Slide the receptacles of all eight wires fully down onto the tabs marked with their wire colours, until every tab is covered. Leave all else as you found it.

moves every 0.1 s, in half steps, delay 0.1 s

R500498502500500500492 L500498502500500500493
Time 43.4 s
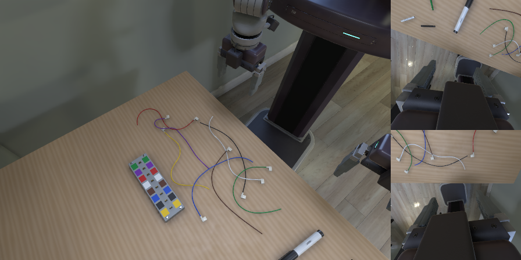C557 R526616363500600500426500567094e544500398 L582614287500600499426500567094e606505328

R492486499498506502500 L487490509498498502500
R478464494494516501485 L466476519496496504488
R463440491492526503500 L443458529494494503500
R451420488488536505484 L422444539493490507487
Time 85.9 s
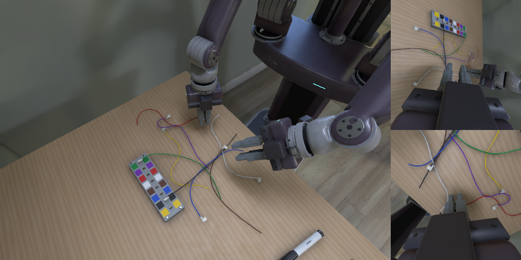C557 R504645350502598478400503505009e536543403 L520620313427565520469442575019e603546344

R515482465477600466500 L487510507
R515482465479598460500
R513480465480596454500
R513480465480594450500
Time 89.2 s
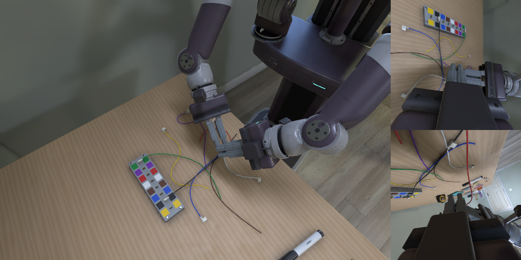C557 R515631321531558425595481525009e529548401 L513625315427565521469441575004e597550343

hold
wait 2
R500498500500500500510
hold
hold
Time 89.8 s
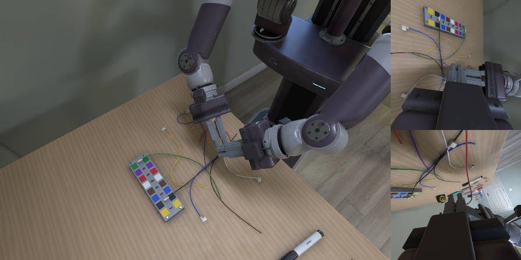C557 R515631320531558425595481525009e529548400 L513625315427565521469441575004e597550343

hold
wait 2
R502498502
hold
R499498514500500504500
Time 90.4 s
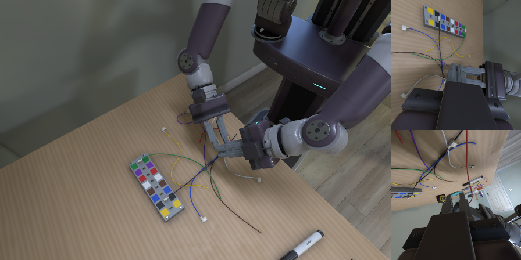C557 R515631320531558425595481525019e529548401 L513626315427565521469441575004e597550343

R491496537499498508500
R479498554500490524500 L488500501494498497500
R470506562501476552500 L462506499487494493500
R464512563504464573500 L440514495479490486500
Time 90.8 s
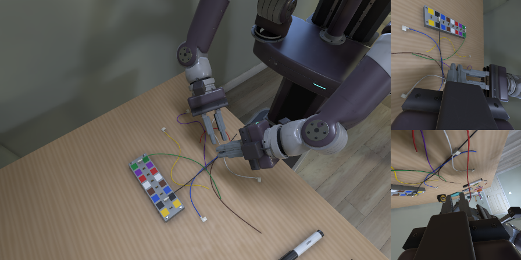C557 R512631329527562426595495530019e530544406 L510626315428567518468444576004e595551343

R460514563509456577500 L426518494474488482500
R458512563517448578500 L418518493472488481500
R458512565524442574500 L414516492469488483500
R458512567526438569503 L413516490465488487500
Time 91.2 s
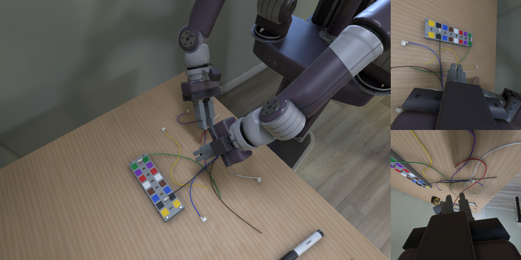C557 R503634342510578438569539561019e533540412 L494630313437578500455463581004e582557347

R460514567529434563500 L411516490463486491500
R460514565531430559500 L408516492460486496500
R458514565535426555500 L411518490457486504500
R458514565538424548500 L420520491461486511500
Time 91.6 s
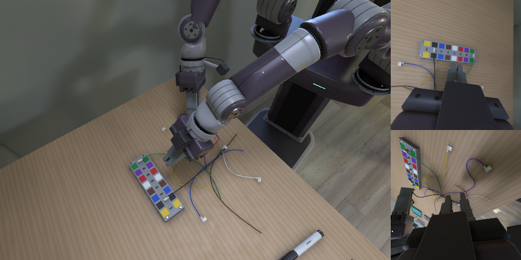C557 R493638357496592461502540592022e534538414 L473635311443577470445491583004e568572353

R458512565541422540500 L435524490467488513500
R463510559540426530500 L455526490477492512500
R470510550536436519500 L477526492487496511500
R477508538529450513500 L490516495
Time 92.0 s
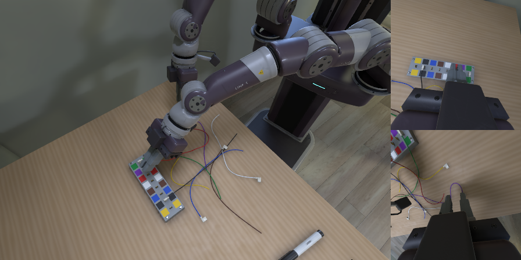C557 R485640369490598480453513587022e532539413 L462640309441567455440501580004e561588356

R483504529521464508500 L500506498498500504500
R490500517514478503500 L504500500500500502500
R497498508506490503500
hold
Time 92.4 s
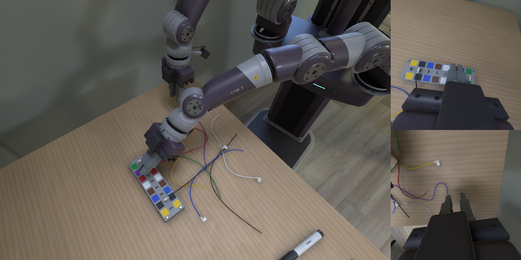C557 R482641374490599491433500574022e530540413 L461641309439565454440500580004e561589356

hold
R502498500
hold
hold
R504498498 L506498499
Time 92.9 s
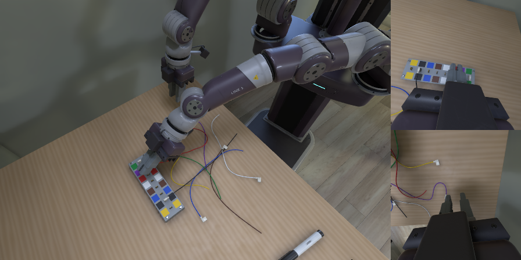C557 R482641374489599491433499574022e530540413 L461641309439565454440500580004e561589356

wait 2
R502498500 L504496500
hold
L504498500
L504502500
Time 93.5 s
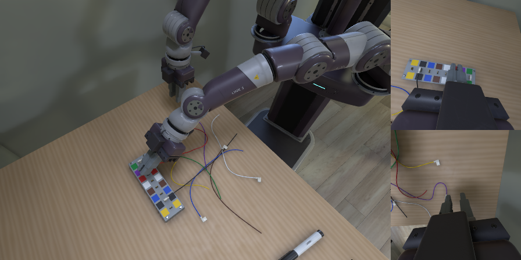C557 R482641373489599491433499574022e530540413 L462641309439565454440500580004e561589356

L504508502500498502500
hold
hold
hold
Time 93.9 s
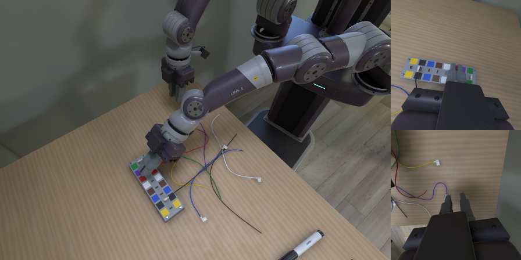C557 R482641373489599491433499574022e530540413 L462643309439564454439500579004e561589356

hold
L502502500
L502506500498502500500
L502508500
L504508500500500500500
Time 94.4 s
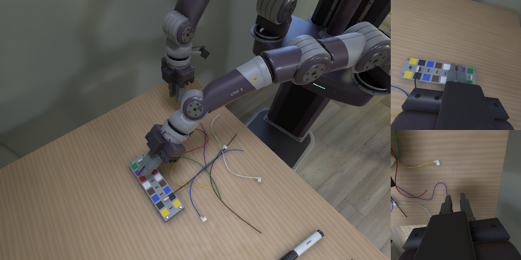C557 R482641373489599491433499574022e530540413 L461644309439564454440501580004e561591356

L502506500
L500506498502500498500
L502510498
L504514500
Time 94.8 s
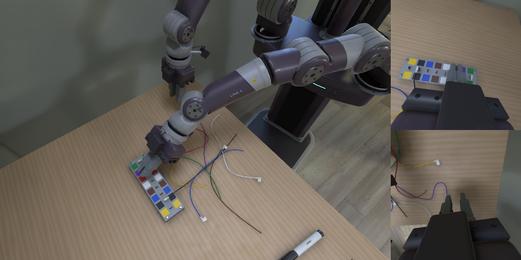C557 R482641373489599491433499574022e530540412 L461644309439565454440500580004e561592356

L506516501500500498500
L506520499502500496500
L506520499
hold
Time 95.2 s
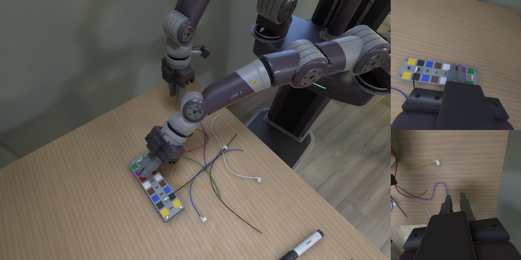C557 R482641374489599491433499574022e530540412 L461645309439565454440500580004e561593356

hold
L508528499
L508536499503498494500
L510544499
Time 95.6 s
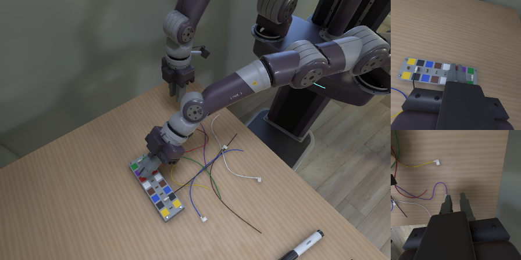C557 R482641374489599491433499574022e530540412 L461645309439564454440500580004e561594356

L510550499
L510552499505500492500
hold
hold
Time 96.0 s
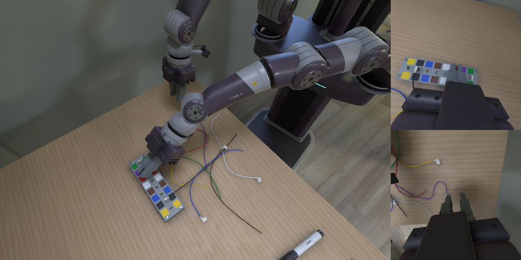C557 R482641374489599491433499574022e530540412 L461645309438564454440500580004e560595355

hold
L512552499
L512556499505498490500
L512558499
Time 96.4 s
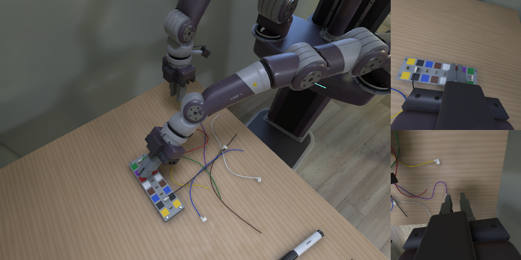C557 R482641374489599491433499574022e530540412 L461645309438564454440500580004e560596355

L512560499
L512560499505500488500
R496502496
hold
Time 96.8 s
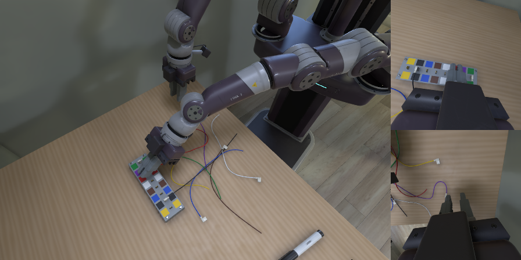C557 R482641374489599491433499574022e530540412 L461646309439565454440500580004e560597355

L496500498500500500500
hold
hold
hold
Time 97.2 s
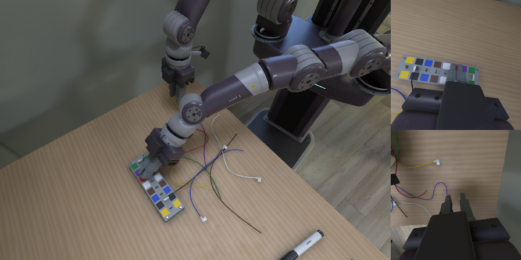C557 R482641373489599491433499574022e530540412 L461647309440566454440501580004e560596356

hold
L498494496500500504500
L498494496497500506500
R502500500 L496494496497500506500
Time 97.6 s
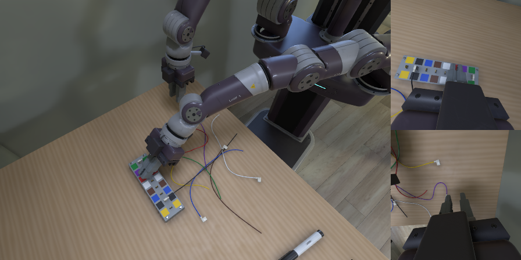C557 R482641373489599491433499574022e530540412 L461647309440566454440500580004e560595356

hold
hold
L502498500500500500500
hold
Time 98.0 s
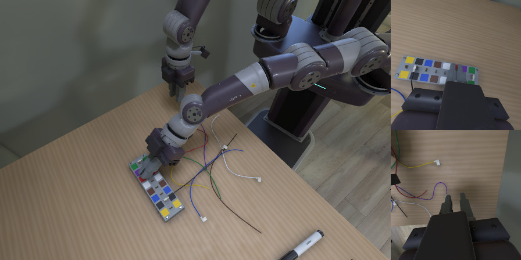C557 R482641373489599491433499574022e530540412 L461647309439565454440500580004e561595356

hold
hold
L504498500
hold
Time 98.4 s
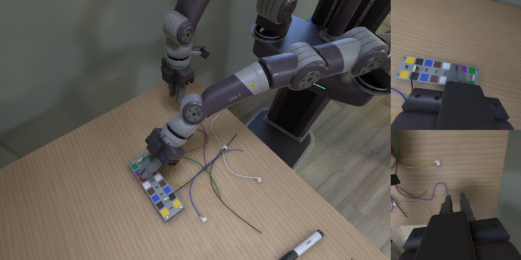C557 R482641373489599491433499574022e530540412 L461647309439565454440500580004e561594356

hold
hold
L504498500500500500510
L504498500500500500507
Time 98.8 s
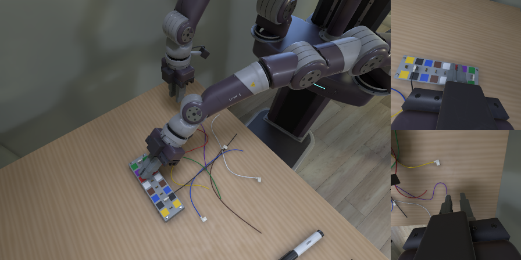C557 R482641373489599491433499574022e530540413 L461647309439565454440500580014e561594356

hold
hold
L504492500
L504476500498500504500
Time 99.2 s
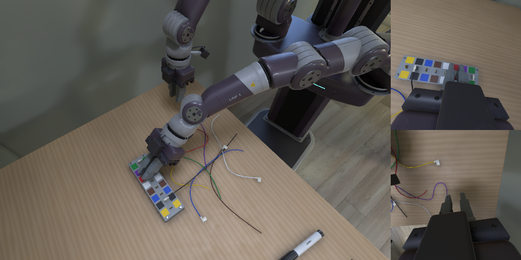C557 R482641373489599491433499574022e530540412 L461646309439565454440500580011e561594356

L504464500
L504472502
hold
hold
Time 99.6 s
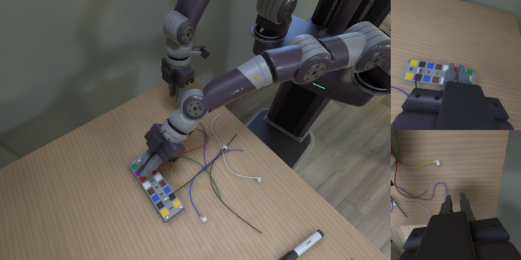C557 R482641373489599491433499574022e530540412 L461642309438564453440500580011e561590356

hold
L504498500500500502489
hold
hold
L504500500
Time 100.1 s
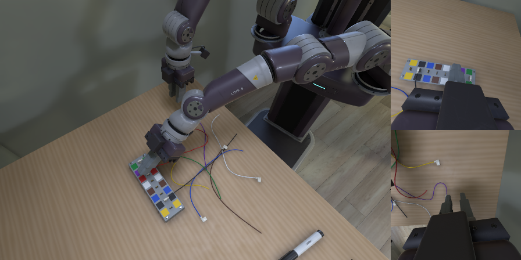C557 R482641373489599491433499574022e530540412 L461642309438563453440500580000e561589356

L504506500
L504512500502500498500
L504516498502500496500
L506524499502500496500
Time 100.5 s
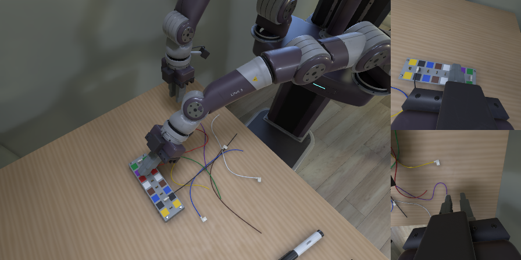C557 R482641373489599491433499574022e530540412 L461643309438564454440499580000e561591356

L508534499503500494500
L508544499
L508552497505498492500
L510556497505498490500
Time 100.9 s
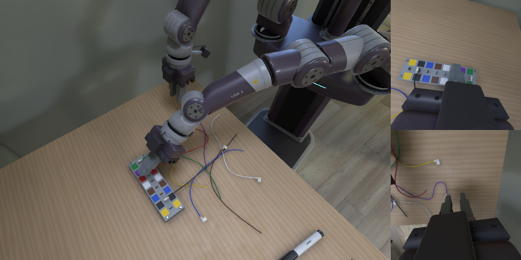C557 R482641374489599491433499574022e530540412 L461643308438563454440499580000e561594355

hold
L512556499505500490500
hold
hold
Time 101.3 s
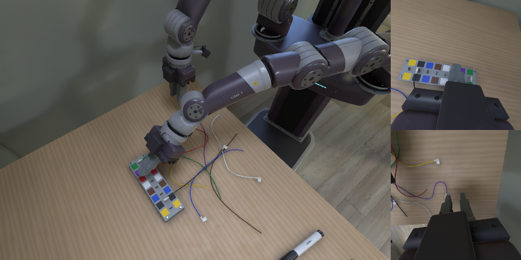C557 R482641374489599491433499574022e530540412 L461643308438563454440499580000e561594355

L510544499503500492500
L506524499503500494500
L502508498502500496500
L502494500500500500500
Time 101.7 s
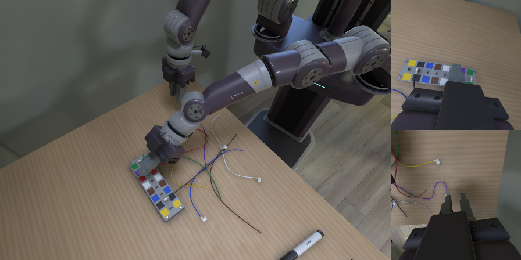C557 R482641374489599491433499574022e530541412 L461643308438563454440499580000e561593355

L506488505
R504496502 L511488507
L513496507
L510504505
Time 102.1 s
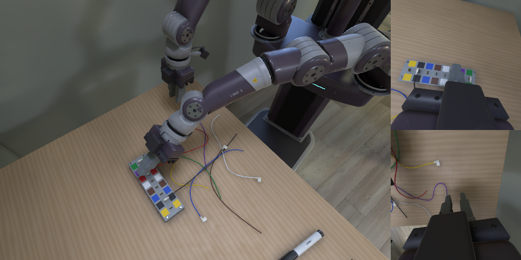C557 R482641373489599491433499574022e530540413 L461642309438563454440499580000e562589356

L506510503500500498500
L506514501
L506522501502498496500
L508530499505498494500
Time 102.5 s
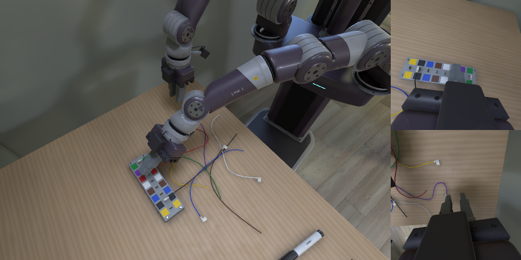C557 R482641374489599491433499574022e530540412 L462643309438563454440500580000e561590356

L510538499
L510546499505500492500
L510550497
hold
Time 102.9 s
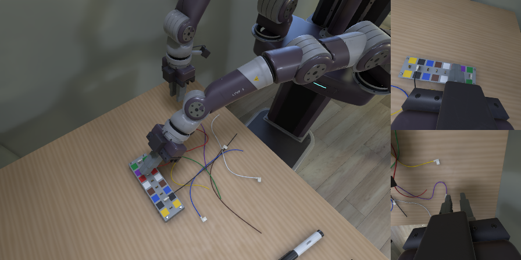C557 R482641374489599491433499574022e530540412 L462644310438564454440499580000e561592356

hold
L508538497
L506530497500498496500
L502518496
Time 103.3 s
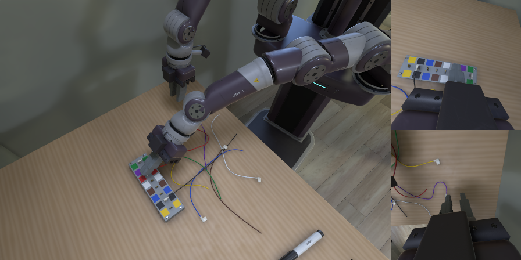C557 R482641374489599491433499574022e530540412 L462644309438564454440499580000e561591356

L500510496500500498500
L498502496500502500500
L504488500500500498500
R504498498 L512472503505500494500
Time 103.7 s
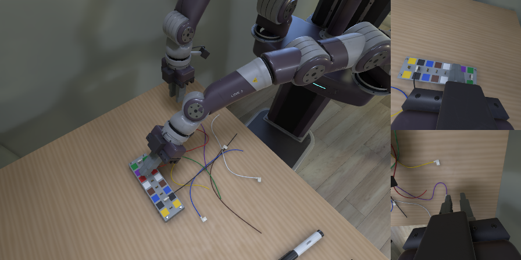C557 R482641373489599491433499574022e530540412 L461644309438564454440500580000e561590356

R520498484500494500500 L534458499509500491500
R537500465500486502500 L563454491515502487510
R555504443498480502500 L590464480523502486507
R567506428498474502500 L603470467531502489497
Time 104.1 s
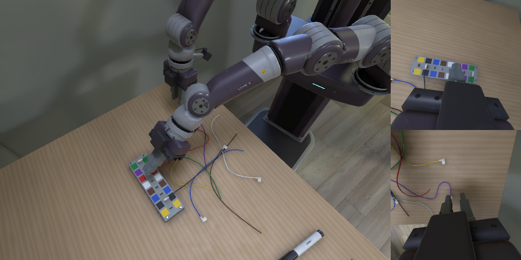C557 R486642368489599490428499569022e533540409 L470636308443571460441498580009e567573353

R571506418498472502500 L608474459533502493500
R576504414496470500500 L608476459530500497504
R578502412496470500500 L610476461528498500500
R578500412496470500500 L608474461528498506500
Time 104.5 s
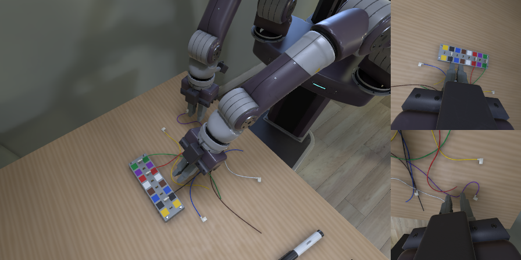C557 R502643350491599487415499553022e539542401 L492632299445580477441483579008e581557345

R578498412496472500500 L608476459525498510500
R578498412496474500500 L608476459521496514505
R578500412496474500500 L606476461519494518500
R576500412496474500500 L606476461516494522500
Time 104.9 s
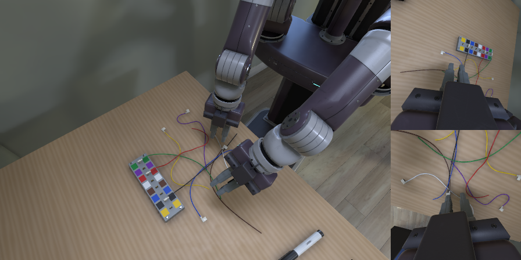C557 R518643332493598484406499535022e546547391 L515627291438578488441465573013e597549339

R576504412496476500500 L606476459514496523500
R574508416496478500500 L604476461512496521503
R565512427496482500500 L591480466513494517500
R551518440496486500497 L575484472513494511500
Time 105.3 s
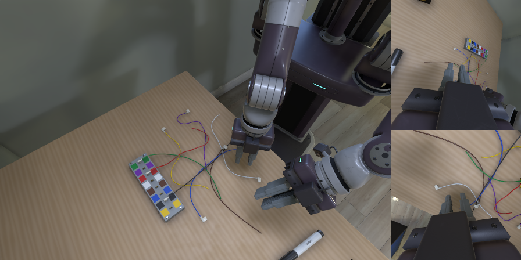C557 R534645313496598482402499519022e552555381 L537622282427568493446449567016e612546336

R536518459496490500497 L554488483511496507500
R522516474496494498500 L535492489508498503500
R511508487496496498500 L518496496
hold
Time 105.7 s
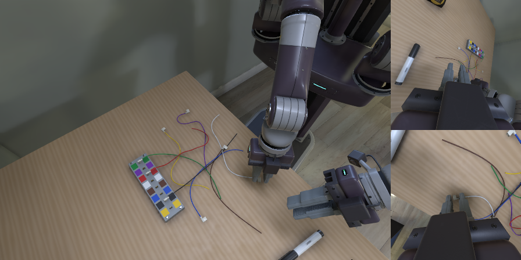C557 R541649305498598480401500512019e554560377 L548620278424565496447442561016e616545334

R500498502 L502498502500500500500
hold
hold
hold
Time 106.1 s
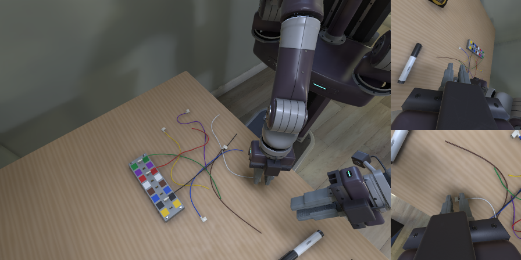C557 R541649305498598480401500512019e554560377 L548620278424565496447441561016e616545334

R498498504 L498498504
L495498506
hold
R500498504
hold
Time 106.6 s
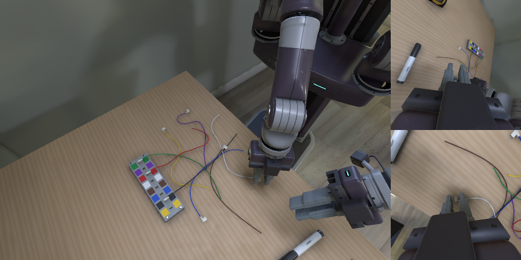C557 R541649305498598479401500512019e554560377 L547620278424565496447441561016e616545334

hold
R500506502
R502514500500498502500
R502520498
R502522498500498500500
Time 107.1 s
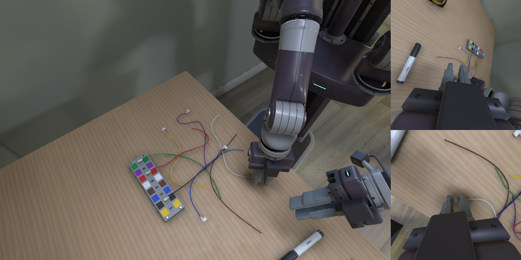C557 R541651305497598480401499511019e554561376 L547620278424565496447441561016e616545334

R502520498
R500514496
R500510498
R500506500
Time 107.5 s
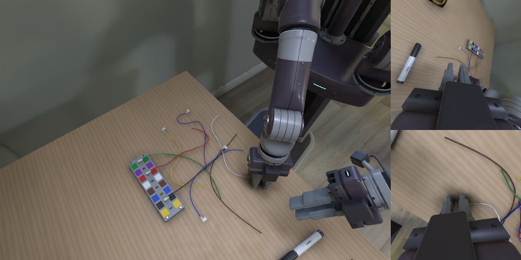C557 R541655304498598480401500510019e554564374 L547620279424565496447441561016e616545334

hold
hold
R500504500500498500489
hold
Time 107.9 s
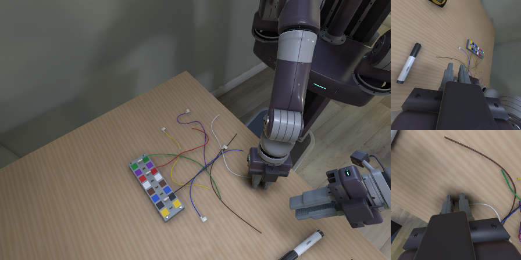C557 R541655304498598480400500510018e554564374 L547620279424565496447441561016e616546334

hold
hold
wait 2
R498478504498506498500
R493454505497518494500
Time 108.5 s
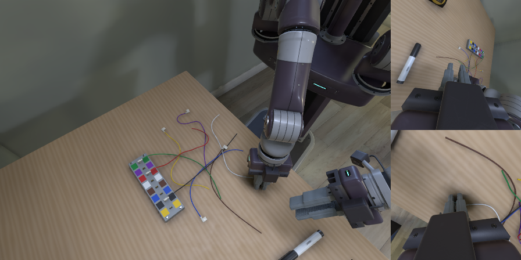C557 R541655304498598480400500510009e554564375 L548620279424565496447441561016e616546334

R485448513488548481500
R476464520483576468500
R470472523482594458500
R466476523482598450500 L497498506
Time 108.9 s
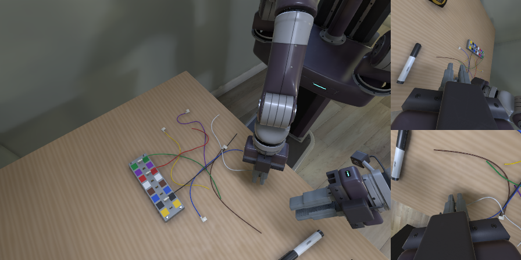C557 R538646306504595470414519548009e550555382 L548620279424565496447441561016e616545334

R466476523485598446500 L486498519500506500500
R466474523487596441500 L473496538500510500500
R466474525489592437500 L459496559500514500500
R464474525492590433500 L450494572500518500500
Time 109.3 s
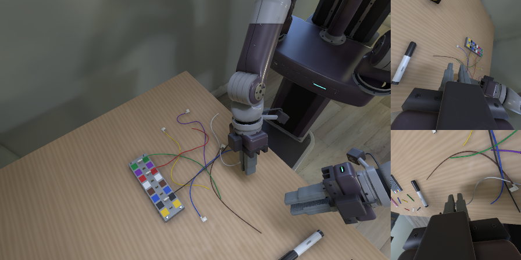C557 R530641311515587453482549585009e543550390 L543620284424565500450441564016e614545336

R464476525494588427500 L443494579500522500500
R466476525497584423500 L438494583500524500500
R464474523497580421500 L438496585500524500500
R464474523499574420500 L440496583500524500500
